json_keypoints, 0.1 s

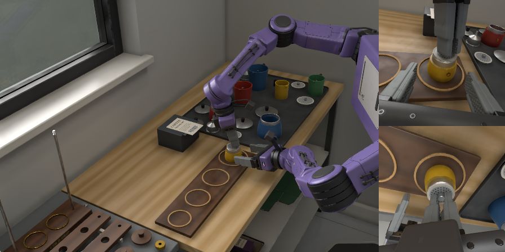R 517 -105 80, -26 0 -97, -1 -100 0, 11. L 481 -68 53, 73 -61 -31, -64 -76 0, 78. Camera 592 1180 940, 5 -85 -52, -100 -3 -5
{"right": {"points": [548.2, -105.4, 196.3, 517.2, -89.5, 80.4, 517.0, -120.1, 80.4]}, "left": {"points": [393.9, 5.2, 90.0, 449.6, -106.0, 53.0, 513.0, -30.8, 53.2]}}

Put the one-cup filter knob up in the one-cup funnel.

{"right": {"points": [548.2, -105.3, 196.1, 517.3, -78.9, 80.3, 516.9, -130.5, 80.1]}, "left": {"points": [394.0, 5.1, 89.9, 449.6, -106.1, 52.9, 513.0, -30.9, 53.1]}}
